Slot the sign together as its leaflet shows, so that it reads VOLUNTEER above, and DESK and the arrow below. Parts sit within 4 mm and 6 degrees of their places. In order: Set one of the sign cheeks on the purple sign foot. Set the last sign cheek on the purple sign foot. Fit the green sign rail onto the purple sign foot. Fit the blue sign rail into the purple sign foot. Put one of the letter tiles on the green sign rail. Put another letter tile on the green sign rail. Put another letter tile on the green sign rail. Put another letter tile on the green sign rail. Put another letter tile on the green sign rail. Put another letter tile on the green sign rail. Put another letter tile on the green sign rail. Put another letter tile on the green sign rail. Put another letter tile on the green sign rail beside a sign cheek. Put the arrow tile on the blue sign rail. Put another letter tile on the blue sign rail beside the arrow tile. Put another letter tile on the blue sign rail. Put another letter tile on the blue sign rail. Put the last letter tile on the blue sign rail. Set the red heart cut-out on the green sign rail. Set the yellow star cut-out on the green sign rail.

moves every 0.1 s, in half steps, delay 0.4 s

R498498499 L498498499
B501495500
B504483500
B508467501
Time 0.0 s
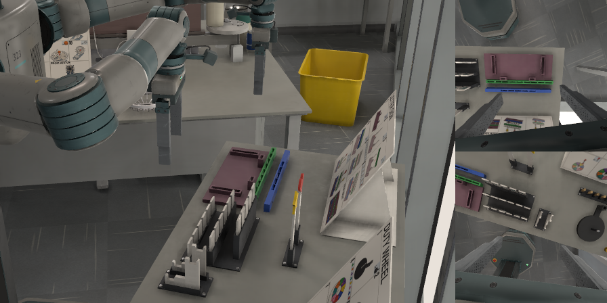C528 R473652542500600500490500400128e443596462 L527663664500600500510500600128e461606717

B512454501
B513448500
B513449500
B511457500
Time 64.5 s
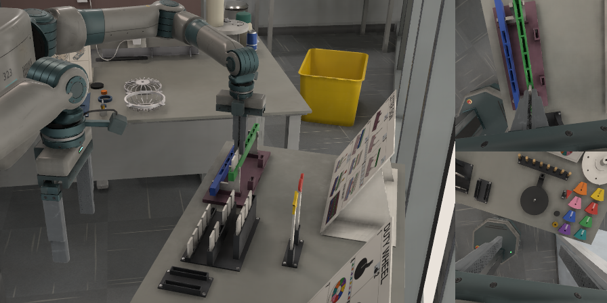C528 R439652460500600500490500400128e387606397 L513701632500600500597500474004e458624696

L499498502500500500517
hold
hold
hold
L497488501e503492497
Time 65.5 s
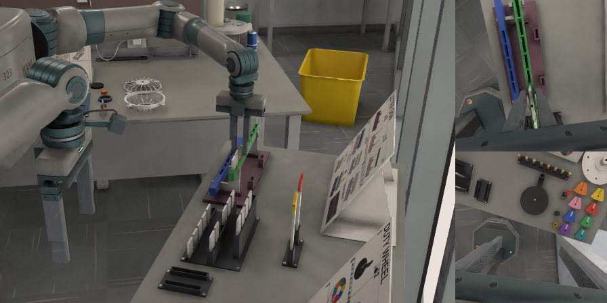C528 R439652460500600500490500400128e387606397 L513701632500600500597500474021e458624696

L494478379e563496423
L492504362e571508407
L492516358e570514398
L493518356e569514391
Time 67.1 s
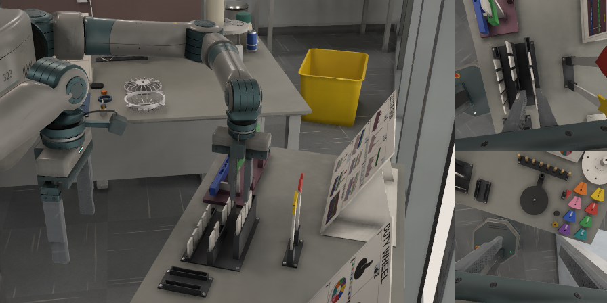C528 R439652460500600500490500400128e387606397 L511698560500600501597501474021e486624643

hold
hold
hold
hold
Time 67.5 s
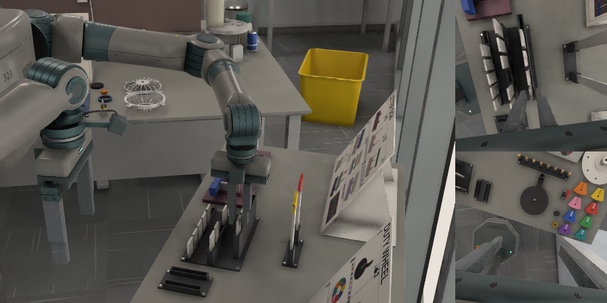C528 R439652460500600500490500400128e387606397 L511708552500600501597501474021e487630633

hold
hold
L498498504
hold
L498498504
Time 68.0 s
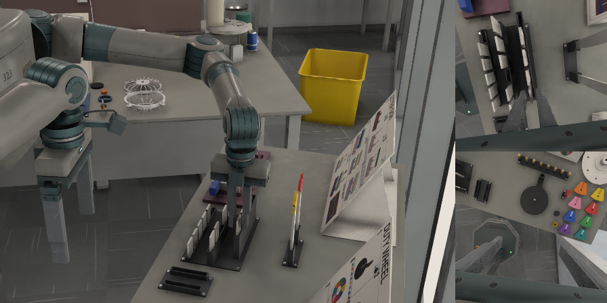C528 R439652460500600500490500400128e387606397 L511709552500600500597500474021e486631633

hold
hold
L498498504500500500479
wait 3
L497490501
L497474501
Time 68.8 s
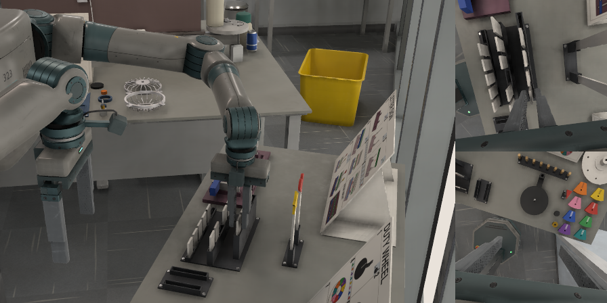C528 R439652460500600500490500400128e387606397 L511709553500600500597500474005e486631634

L497444501
L499408502e506446501
L499382513e506426511
L499370530
L502386564
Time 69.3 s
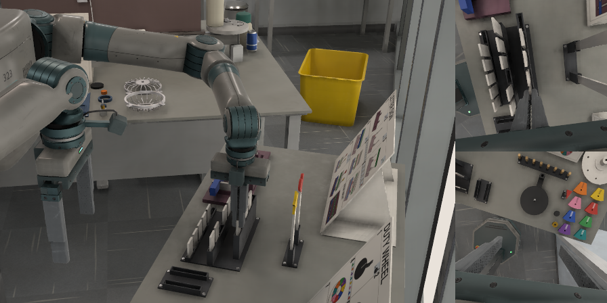C528 R439652460500600500490500400128e387606397 L511708553500600500597500474004e486631634

L503418600
L505450630
L505474645
L507482650
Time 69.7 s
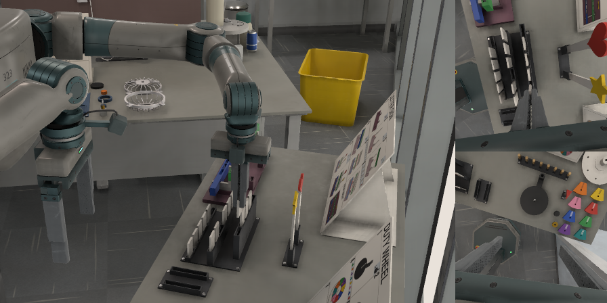C528 R439652460500600500490500400128e387606397 L511693554500600500597500474004e487621636

L506486652e455490623
L506486652
L506486652
L505488654
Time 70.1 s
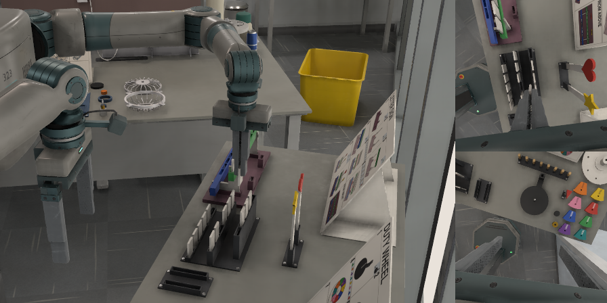C528 R439652460500600500490500400128e387606397 L512682571500600500597500474004e484616652

L505488654
L506488652
L506488652e430492591
L507496648
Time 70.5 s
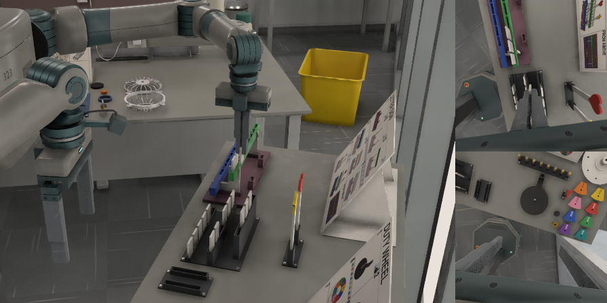C528 R439652460500600500490500400128e387606397 L513680595500600500597500474004e476614672

L505510643
L504538618
L502572582
L502588545
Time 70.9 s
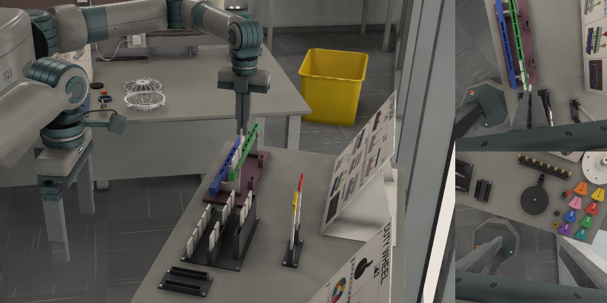C528 R439652460500600500490500400128e387606397 L514678619500600500597500474004e465614688

L500584520
L498562505
L497534501
hold
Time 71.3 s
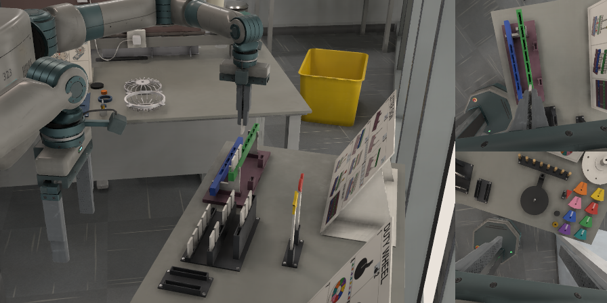C528 R439652461500600500490500400128e387606397 L515683638500600500597500474004e455616699

hold
hold
hold
hold
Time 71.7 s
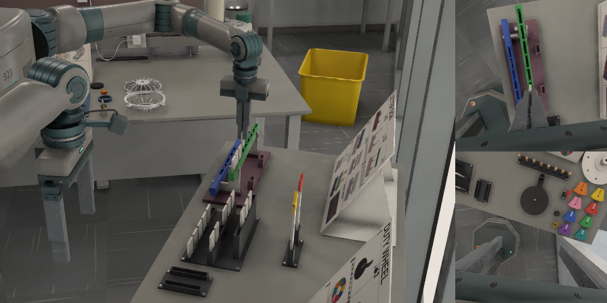C528 R439652460500600500490500400128e387606397 L515694641500600500597500474004e454621700

hold
L498498499
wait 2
L498508499
L498516499
L498522499e504506495
L499520502e504504495
L499520502e504504495
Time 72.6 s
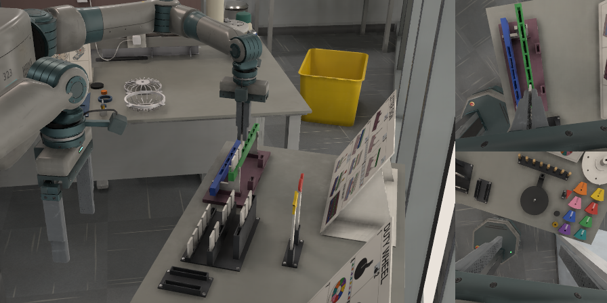C528 R439652460500600500490500400128e387606397 L515695640500600500597500474004e454621700

L497520501
L497520501501500498500
L497518501
hold
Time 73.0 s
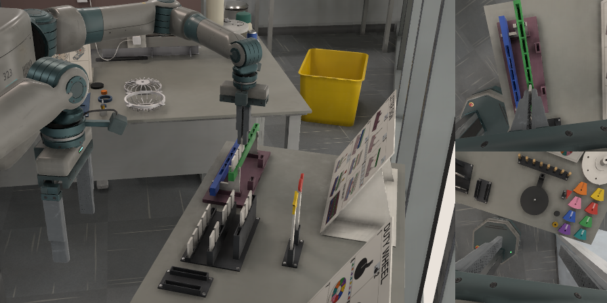C528 R439652460500600500490500400128e387606397 L515698640500600500597500474004e454622699

hold
hold
L498500499500500500517
hold
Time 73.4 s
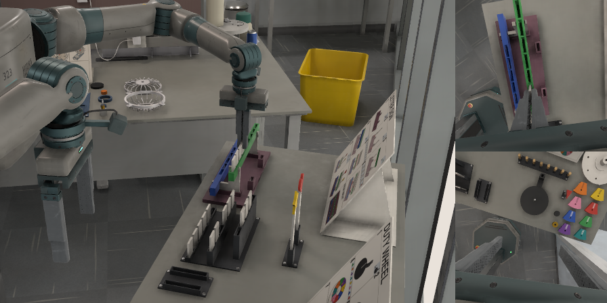C528 R439652460500600500490500400128e387606397 L515701640500600501597500474004e454623699

hold
hold
L499494502
L499480502
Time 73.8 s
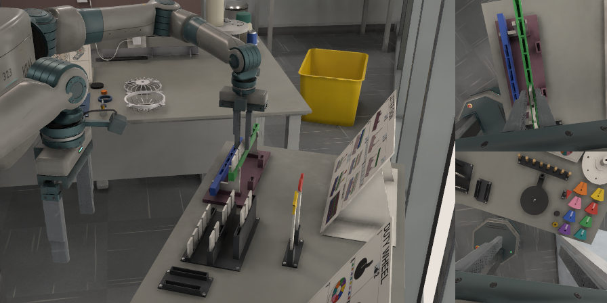C528 R439652460500600500490500400128e387606397 L515702640500600501597500474021e454623699

L497460501
L497426497
L492402488
L480412456
L468444422e531478470
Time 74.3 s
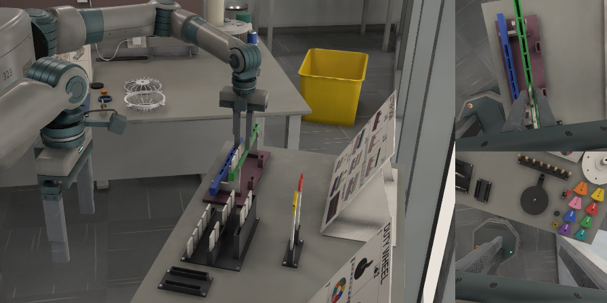C528 R439652460500600500490500400128e387606397 L515701640500600501597500474021e455623699

L456488390e545494454
L452518377e552510443
L449538371e556522435
L449544371e556528429
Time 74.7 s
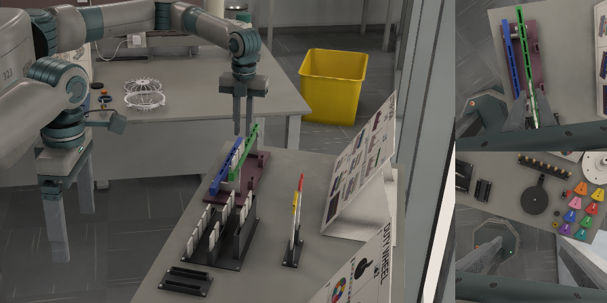C528 R439652461500600500490500400128e387606397 L515689639501600500597499474021e455619700

L447546370e557530423
L449546371e559530415
L447548370
L449548369
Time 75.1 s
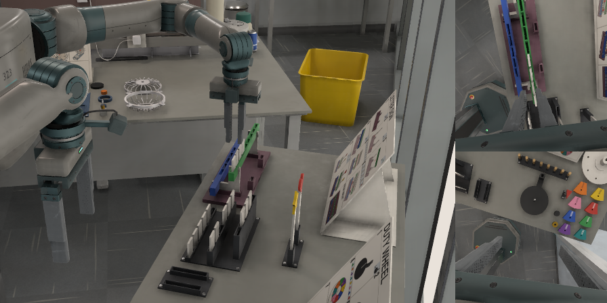C528 R439652460500600500490500400128e387606397 L508689620501600501597499474021e462619692

L449546369
L449546371
L447546370
L447546370497500501500
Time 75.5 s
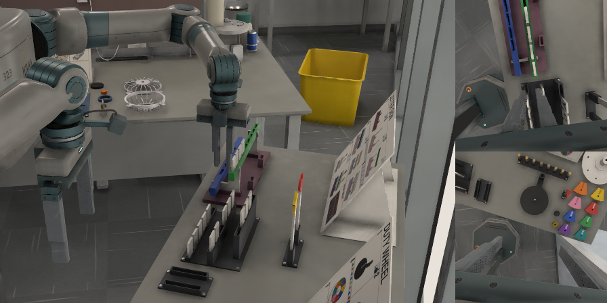C528 R439652460500600500490500400128e387606397 L500697600501600501597500474021e471623679

L449546371e531540378
L450548374
L454558384
L459568402
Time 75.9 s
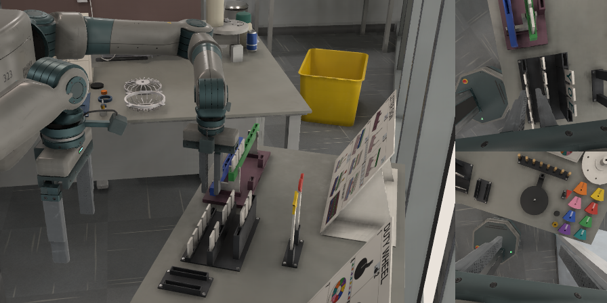C528 R439652460500600500490500400128e387606397 L493704579500600501597500474021e479630662

L472572435
L484564467
L492546490
L496524498
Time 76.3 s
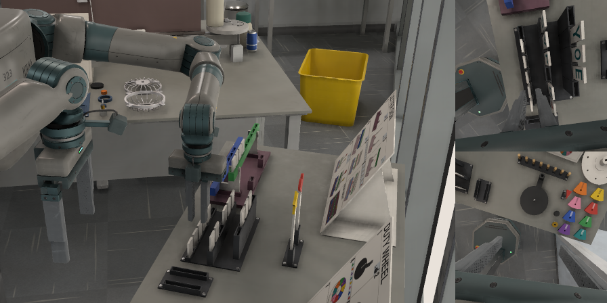C528 R439652460500600500490500400128e387606397 L485712559500600501597500474021e484636643

hold
hold
hold
hold
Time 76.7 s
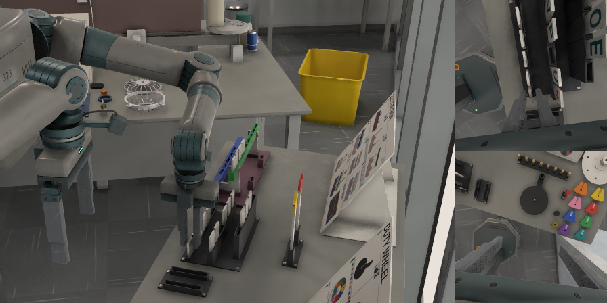C528 R439652460500600500490500400128e387606397 L482723550500600501597500474021e483644634

hold
hold
L498498504
hold
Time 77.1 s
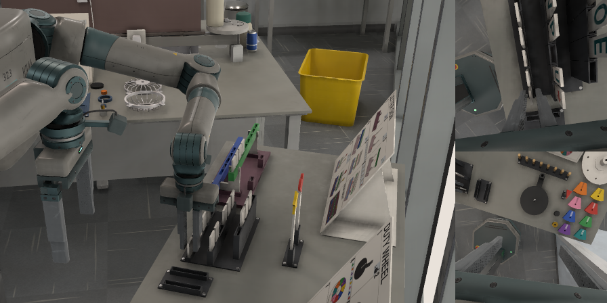C528 R439652460500600500490500400128e387606397 L482724550500600500597500474021e483645634

L498498504
hold
hold
L499498502500500500479
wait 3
L498488504
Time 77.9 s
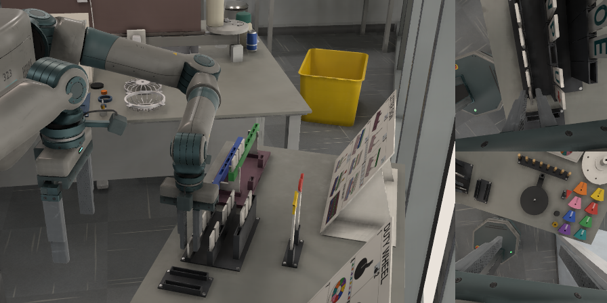C528 R439652460500600500490500400128e387606397 L482724550500600500597500474018e483645635

L498474504
L498444504
L497412501
L501386512
L508374530e513418530
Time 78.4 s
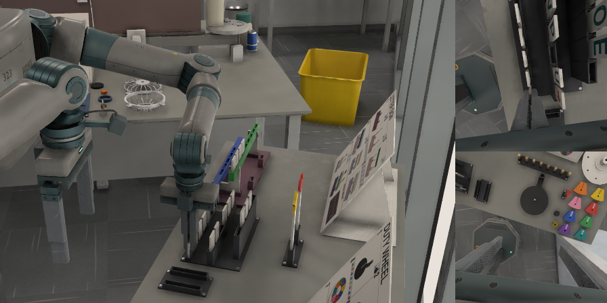C528 R439652460500600500490500400128e387606397 L482724550500600500597500474004e483645634

L519384559
L531410591
L540436615
L544454630
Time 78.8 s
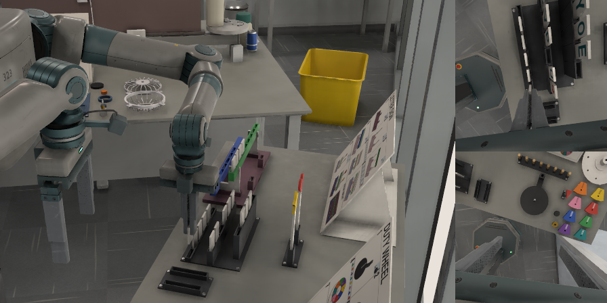C528 R439652460500600500490500400128e387606397 L482710551500600500597500474004e485638635

L546460635
L545464637
L546466635
L548466636
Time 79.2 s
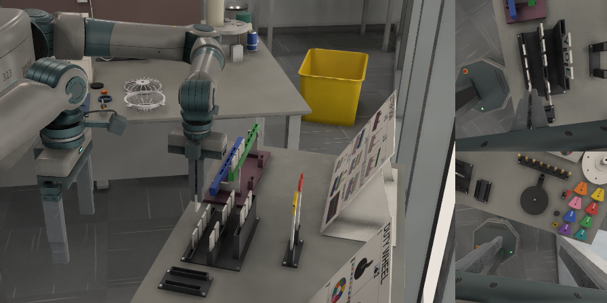C528 R439652460500600500490500400128e387606397 L487696565500600500597500474004e484628647

L547466638e445474602
Re506502501 L549466639e445470598
L547466638
L547466638
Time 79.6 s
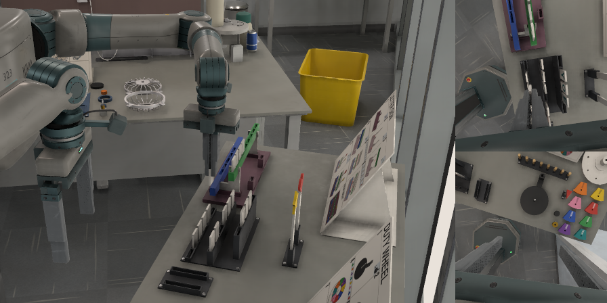C528 R439652460500600500490500400128e387606397 L495691586500600500597500474004e478623667

L548464636
L548464636
L548466636
L548464636
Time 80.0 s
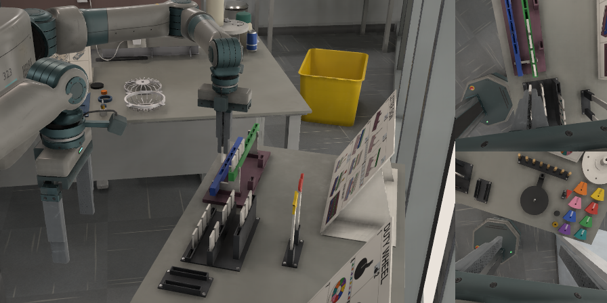C528 R439652460500600500490500400128e387606397 L502686607500600500597500474004e469619683

L545478633e455486546
L541502622
L532538598
L519574564
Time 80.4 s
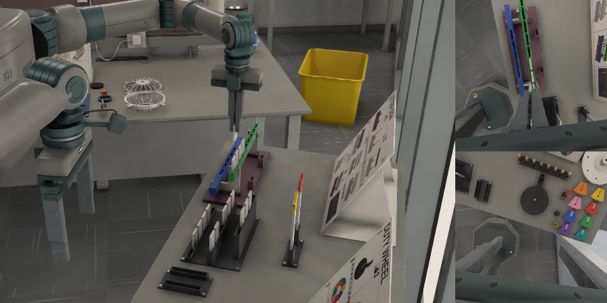C528 R439652460500600500490500400128e387606397 L510680629500600500597500474004e459617695

L507590532
L503584512
L499560502
L498532499
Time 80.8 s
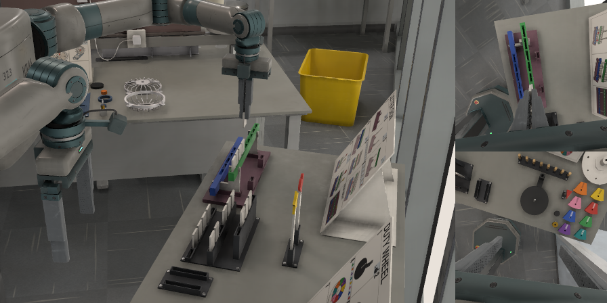C528 R439652461500600500490500400128e387606397 L517682647499600499597501474004e452616702

hold
L497502501
hold
hold
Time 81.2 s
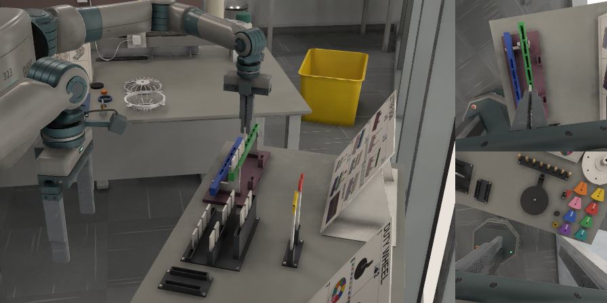C528 R439652461500600500490500400128e387606397 L518694649500600500597500474004e451621702

L497508501
L498516499
L497522501
L500520500501500498500
L497520501
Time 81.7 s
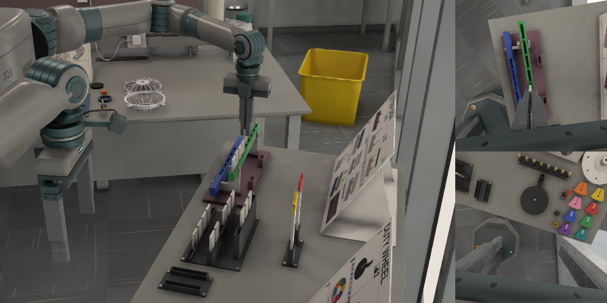C528 R439652461500600500490500400128e387606397 L518695649500600500597500474004e451622703

L497520501
L497520501
L498516499
L498510499
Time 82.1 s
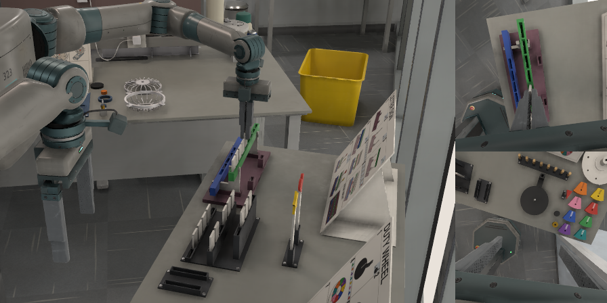C528 R439652461500600500490500400128e387606397 L518699650500600500597500474004e451623702

hold
L497502501
hold
hold
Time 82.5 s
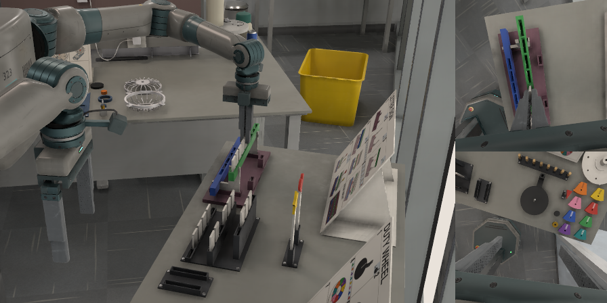C528 R439652461500600500490500400128e387606397 L518702649500600500597500474004e451625702

L499502502500500500517
hold
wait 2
L496488500e506490496
L496474500
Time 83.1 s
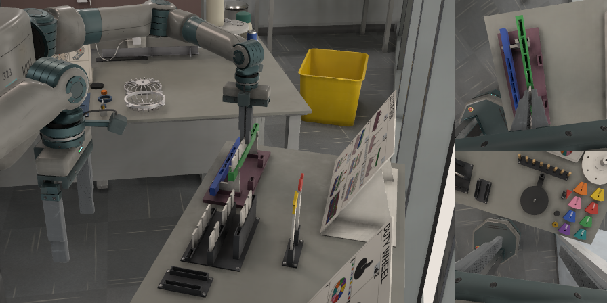C528 R439652460500600500490500400128e387606397 L518702649500600500597500474015e451625702

L496446498
L496412494
L494404471
L483422435
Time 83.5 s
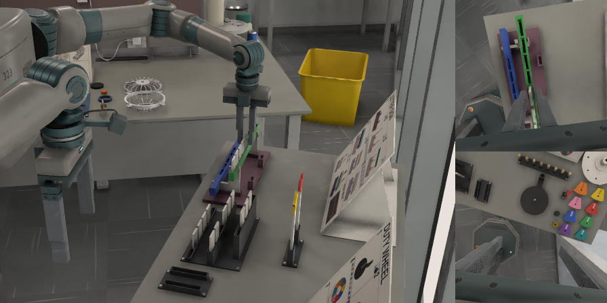C528 R439652461500600500490500400128e387606397 L518702650500600500597500474021e451625702

L477460400
L470494377e555498446
L470518368
L469528365
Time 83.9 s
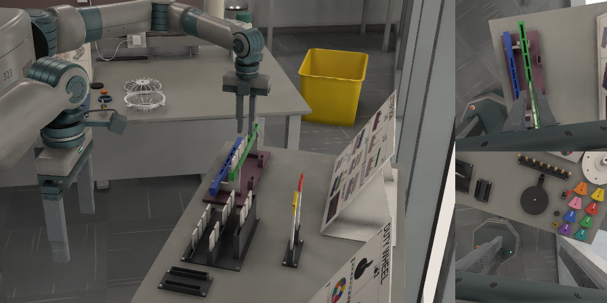C528 R439652461500600500490500400128e387606397 L517692648501600500597499474021e451620703

L467532364
L465532365
L466534366
L467534364e559524408
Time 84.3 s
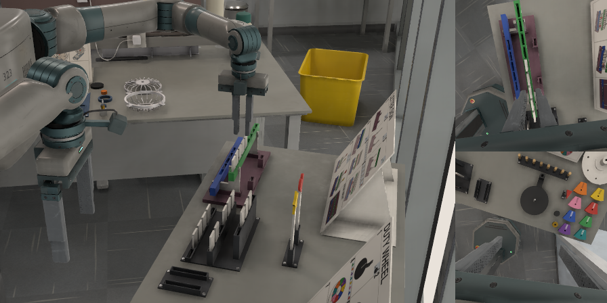C528 R439652460500600500490500400128e387606397 L514688631501600501597500474021e458619696

L467534364e558524401
L467534364e554520400
L467534364
L467532364
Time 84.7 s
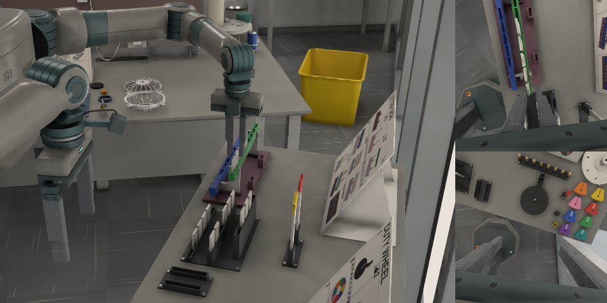C528 R439652460500600500490500400128e387606397 L509693610501600501597500474021e468623684

L468532367
L468532367
L469540376
L473556391497500501500
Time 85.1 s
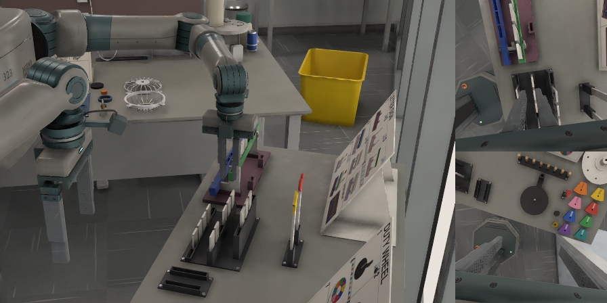C528 R439652460500600500490500400128e387606397 L504699588500600501597500474021e477626668

L479566420
L487568452
L494554480
hold
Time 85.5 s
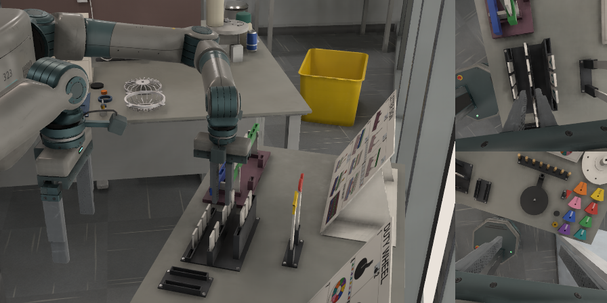C528 R439652460500600500490500400128e387606397 L500704567500600501597500474021e483631650

hold
hold
hold
hold
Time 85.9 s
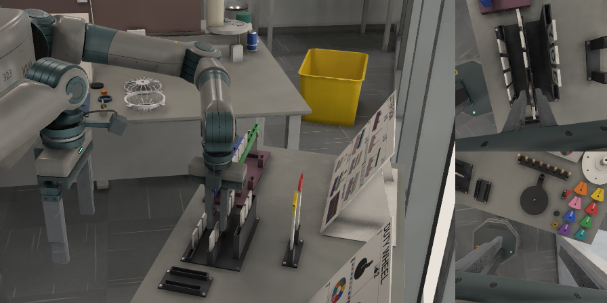C528 R439652460500600500490500400128e387606397 L497715556499600500597501474021e484638640

L498498504500500500479
hold
hold
hold
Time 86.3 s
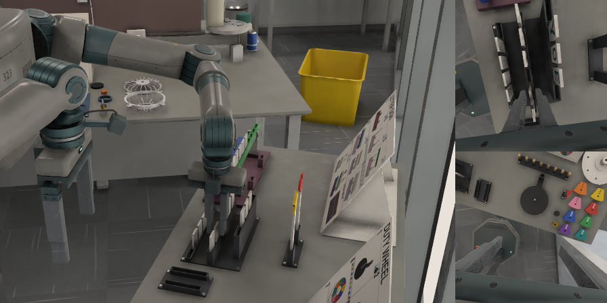C528 R439652460500600500490500400128e387606397 L497717556500600500597500474021e484639640

L497490501
L497472501
L497442501e508460501
L499406502
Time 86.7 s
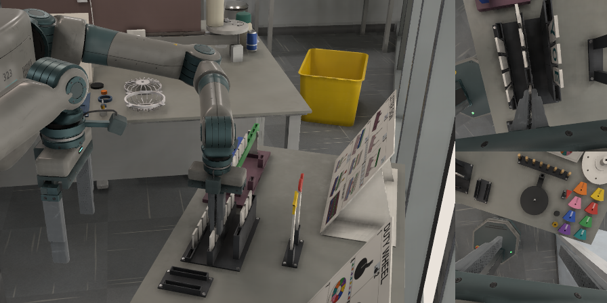C528 R439652460500600500490500400128e387606397 L497717556500600500597500474004e484639640

L503382517
L506374540
L514392575
L521422608
